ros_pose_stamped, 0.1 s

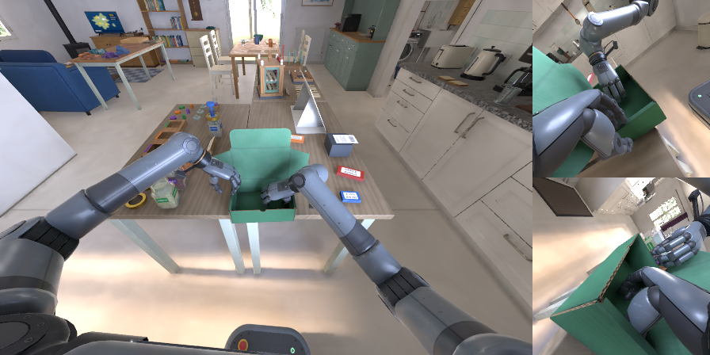R 563 -2 840, 28 8 -96, -13 99 5, 52, tips 15 13 123, 27 82 124, 6 81 124, -16 81 121. L 546 183 920, 0 1 -100, -11 99 1, 27, tips 17 -24 123, 25 -67 124, 6 -68 124, -15 -70 121. Base. Head 4 45. Camera 124 6 1422, 70 5 -71, 7 -100 0
right_pose: {position: {x: 0.5633, y: -0.0015, z: 0.8402}, orientation: {x: -0.061, y: 0.987, z: 0.033, w: 0.144}}
right_gripper: {position: 0.0520}
right_thumb: {thumb_x: 0.0153, thumb_y: 0.0132, thumb_z: 0.1231}
right_index: {index_x: 0.0268, index_y: 0.0818, index_z: 0.1243}
right_middle: {middle_x: 0.0056, middle_y: 0.0814, middle_z: 0.1244}
right_ring: {ring_x: -0.0156, ring_y: 0.0806, ring_z: 0.1213}
left_pose: {position: {x: 0.5459, y: 0.1827, z: 0.9195}, orientation: {x: -0.058, y: 0.998, z: 0.005, w: 0.000}}
left_gripper: {position: 0.0273}
left_thumb: {thumb_x: 0.0170, thumb_y: -0.0240, thumb_z: 0.1233}
left_index: {index_x: 0.0254, index_y: -0.0672, index_z: 0.1237}
left_middle: {middle_x: 0.0056, middle_y: -0.0683, middle_z: 0.1239}
left_ring: {ring_x: -0.0147, ring_y: -0.0702, ring_z: 0.1211}
base: {forward: 0.0000, left: 0.0000, turn_left: 0.000}
head: {pan: 0.069, tilt: 0.792}

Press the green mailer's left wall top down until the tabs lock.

right_pose: {position: {x: 0.5663, y: -0.0061, z: 0.8256}, orientation: {x: -0.063, y: 0.988, z: 0.032, w: 0.136}}
right_gripper: {position: 0.0623}
right_thumb: {thumb_x: 0.0160, thumb_y: 0.0034, thumb_z: 0.1233}
right_index: {index_x: 0.0266, index_y: 0.0817, index_z: 0.1245}
right_middle: {middle_x: 0.0056, middle_y: 0.0809, middle_z: 0.1245}
right_ring: {ring_x: -0.0152, ring_y: 0.0808, ring_z: 0.1213}
left_pose: {position: {x: 0.5487, y: 0.1843, z: 0.9025}, orientation: {x: -0.058, y: 0.998, z: 0.012, w: -0.004}}
left_gripper: {position: 0.0297}
left_thumb: {thumb_x: 0.0168, thumb_y: -0.0235, thumb_z: 0.1232}
left_index: {index_x: 0.0253, index_y: -0.0700, index_z: 0.1244}
left_middle: {middle_x: 0.0056, middle_y: -0.0701, middle_z: 0.1247}
left_ring: {ring_x: -0.0149, ring_y: -0.0702, ring_z: 0.1212}
head: {pan: 0.067, tilt: 0.794}
